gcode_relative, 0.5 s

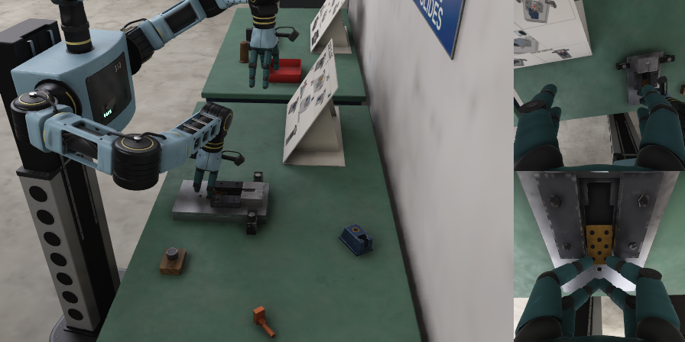R 360 -18 55, -20 -5 -98, 18 -98 2, 16, tips 19 -16 128, 19 16 130, -19 4 130, -19 -5 130. L 477 201 310, 0 0 -100, 0 -100 0, 112, tips 19 66 131, 19 -66 131, -19 -66 131, -19 66 131. Base. Camera 795 -1065 847, -22 81 -55, 97 25 -1

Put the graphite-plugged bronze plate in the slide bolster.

T1 G91 G1 X-2.7 Y0.2 Z-1.0 A0.1 B-0.5 C0.0 S57.1
T1 M100 (thumb) -0.1 -36.3 9.9
T1 M100 (index) 0.0 48.8 17.4
T1 M100 (middle) 0.0 49.9 21.0
T1 M100 (ring) 0.0 -50.3 21.0
